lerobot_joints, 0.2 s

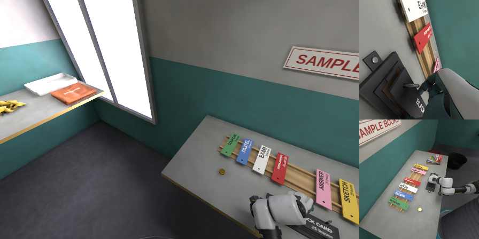R joints -12 12 116 -33 -82 17, 321 -411 33, -23 -52 -82, 90 -43 1, 30, tips 15 14 124, 15 73 125, 6 45 63, -10 43 56, -22 42 51. Torso joints 409. Base. Camera 78 8 662, 76 11 -64, 14 -99 0
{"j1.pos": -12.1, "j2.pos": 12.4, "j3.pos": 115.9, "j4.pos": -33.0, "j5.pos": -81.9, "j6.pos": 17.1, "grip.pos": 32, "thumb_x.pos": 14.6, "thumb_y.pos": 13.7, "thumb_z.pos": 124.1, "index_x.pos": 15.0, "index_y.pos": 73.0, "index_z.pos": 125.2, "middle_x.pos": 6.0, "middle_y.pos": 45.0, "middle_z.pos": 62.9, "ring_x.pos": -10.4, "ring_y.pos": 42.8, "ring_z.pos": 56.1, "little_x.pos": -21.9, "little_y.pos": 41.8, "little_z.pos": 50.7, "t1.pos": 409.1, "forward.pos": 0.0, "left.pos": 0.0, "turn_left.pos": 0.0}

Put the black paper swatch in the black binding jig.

{"j1.pos": -12.2, "j2.pos": 12.2, "j3.pos": 115.0, "j4.pos": -33.3, "j5.pos": -81.0, "j6.pos": 17.5, "grip.pos": 15, "thumb_x.pos": 16.2, "thumb_y.pos": 32.2, "thumb_z.pos": 121.3, "index_x.pos": 17.1, "index_y.pos": 54.9, "index_z.pos": 121.2, "middle_x.pos": 6.0, "middle_y.pos": 45.1, "middle_z.pos": 62.9, "ring_x.pos": -10.6, "ring_y.pos": 43.0, "ring_z.pos": 56.1, "little_x.pos": -21.2, "little_y.pos": 41.0, "little_z.pos": 51.2, "t1.pos": 409.2, "forward.pos": 0.0, "left.pos": -0.1, "turn_left.pos": 0.0}
